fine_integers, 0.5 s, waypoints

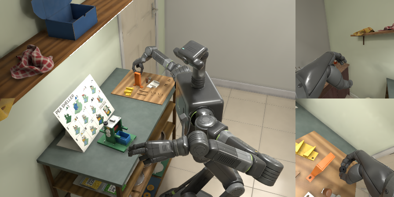R 194 -812 83, 0 0 -100, 86 -52 0, 18, tips 15 29 124, 24 61 125, 6 62 125, -10 42 57, -22 41 52. L 333 418 509, 61 -45 -66, -80 -35 -50, 61, tips 15 -8 124, 24 -85 125, 6 -85 125, -10 -40 66, -21 -39 59. Base. Camera 406 1268 1382, -11 -80 -59, -99 16 -3
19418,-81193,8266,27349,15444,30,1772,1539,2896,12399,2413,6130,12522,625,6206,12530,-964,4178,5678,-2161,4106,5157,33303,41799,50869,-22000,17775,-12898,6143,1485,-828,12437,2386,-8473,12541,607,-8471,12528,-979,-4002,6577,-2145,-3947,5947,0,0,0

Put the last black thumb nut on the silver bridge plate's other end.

21314,-75318,19476,26247,17455,653,320,1612,3927,12159,2306,5595,12381,611,5647,12328,-1064,4279,5578,-2161,4206,5057,33300,41876,50846,-22107,17647,-12880,6158,1486,-813,12435,2384,-8489,12541,605,-8487,12531,-980,-4005,6589,-2129,-3947,5951,-66,-40,0
